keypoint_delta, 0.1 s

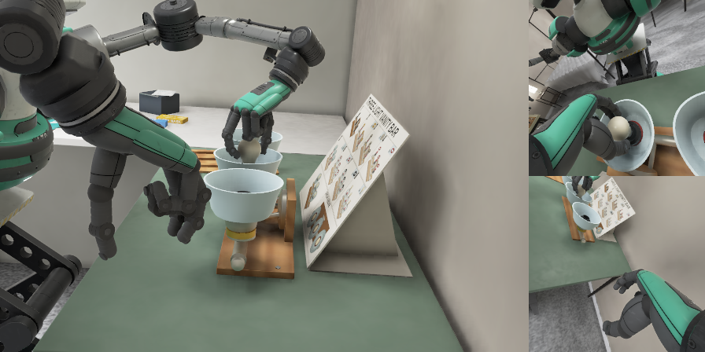R -100 225 506, 1 100 -1, 75 0 66, 62, tips 14 8 124, 23 85 125, 6 85 126, -10 40 66, -22 39 60. L -13 284 1064, 0 100 1, 86 0 50, 46, tips 17 -16 125, 24 -77 125, 6 -77 125, -10 -40 62, -21 -39 56. Base. Camera 457, 2 30 95, 100 -6 0

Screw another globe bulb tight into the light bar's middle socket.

R500499500496501497503501503t500500500i500500500m500500500r500500499l501500500 L500500501477500524519499470t499500500i500501500m500500500r500500501l500500502 B500500500
